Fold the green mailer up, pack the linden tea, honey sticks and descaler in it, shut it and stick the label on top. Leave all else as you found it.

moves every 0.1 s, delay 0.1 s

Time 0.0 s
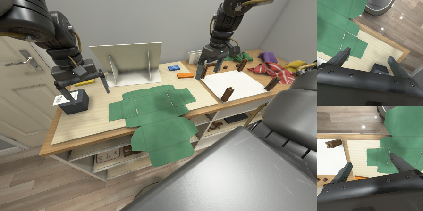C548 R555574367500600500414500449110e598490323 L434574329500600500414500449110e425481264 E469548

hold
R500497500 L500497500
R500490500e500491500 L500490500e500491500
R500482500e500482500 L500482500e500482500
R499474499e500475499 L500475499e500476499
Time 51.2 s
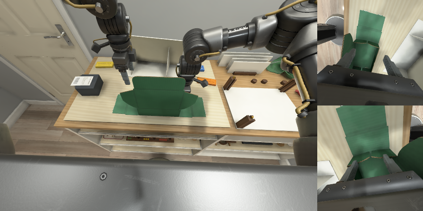C558 R527624342500600500496500400075e581530329 L465588348501600500505500600082e411501321 E502557

hold
hold
L497499476
L497497453
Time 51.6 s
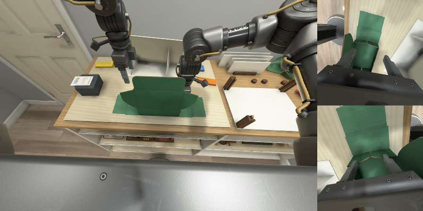C558 R527624342500600500496500400075e581530329 L464588348500600500505500600082e410501320 E502557

L506499447
L521503460e515493500
L538508477
L545510488499500501460
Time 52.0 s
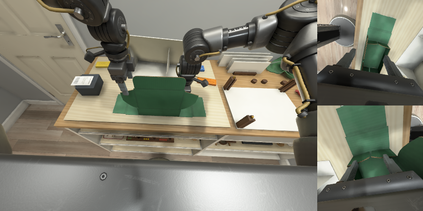C558 R527624342501600500496500400075e581530329 L469588328500600500505500600082e414498320 E502557

L531509484497500500460
L512506473494500500460
L499507463490500500460
L497510458488500500465
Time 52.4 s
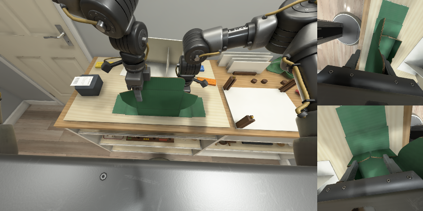C558 R526624342500600500496500400075e580530329 L479590321499600497505503600049e421500322 E502557

L498515459487500500500e499514507
L498520461486500501500
L498526463485500501500
L498531467484501501500
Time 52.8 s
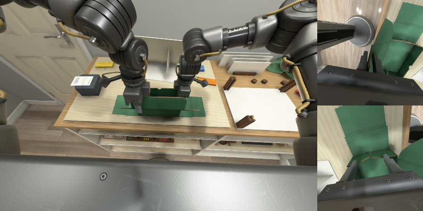C558 R526624342500600500496500400076e580530329 L479595305499598482504518598015e421505325 E502557

L498535473485501501500
L498538478485501501500
L498538485486500501500
L498536491487500501500e504539510
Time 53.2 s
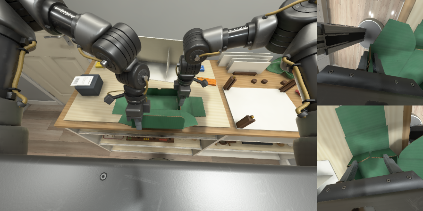C558 R526624342500600500496500400075e581530329 L478608293499593464504536593015e423520331 E502557

L499531496489500501500
L499519499
hold
hold
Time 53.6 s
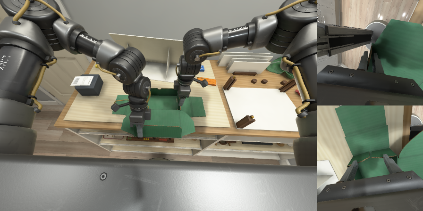C558 R527624342500600500496500400075e581530329 L478620290498587451504549587014e423532335 E502557

R500501502500500500500 L500500502
hold
hold
L501501501
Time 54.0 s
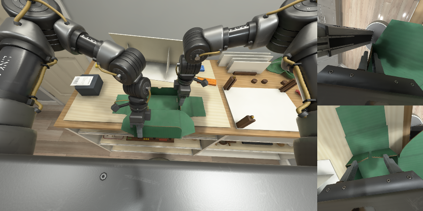C558 R526624342500600500496500400075e581530328 L478620289498587451504549587014e423532334 E502557

hold
R501503500
R501507499 L502506502499500500500
R502512498499501500500 L502510501498500499519
R503513498 L503497500503500499500
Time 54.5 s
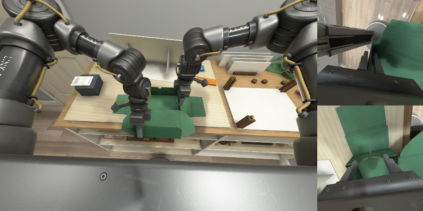C558 R527624342500600501496501400075e581530328 L478620290498587451504549587014e424533334 E502557

L502476499511500499538
L495463501518500499500
L487462504519500499527
L476465512516500500500
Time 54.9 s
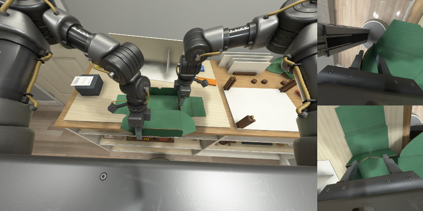C558 R527624342499600500496500400074e581530328 L477611289499594467504533594053e422519331 E502557

R502513499 L468469520512500500496e464459477
L463471528508500500500
L462473532505500500492
L463475534503501500500
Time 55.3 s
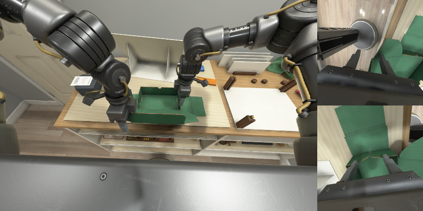C558 R527624342499600500496500400074e581530329 L466599296500598481504519598054e410507324 E502557

L462478535503503500492
L465494535503512499500
L469512536504524498491e476512494
L475528533503533498500e487519504
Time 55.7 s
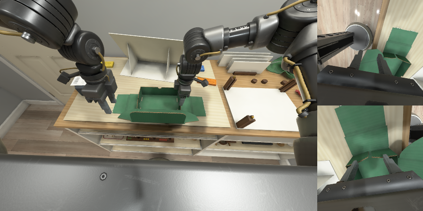C558 R527624342500600500496500400074e581530329 L449592311500599487516513598035e389506314 E502557

L479536531503536498492e494517506
L481540529504537497500e495517505
L482540529504538497491
L482539529504538497500
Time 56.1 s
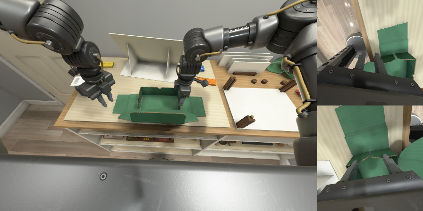C558 R527624342500600500495500400074e581530328 L441604321499600491556508583025e387512315 E502557

L482540529504538497493
L482540529504537497500
L483540529504537497492
L483540529504538497500e490526501
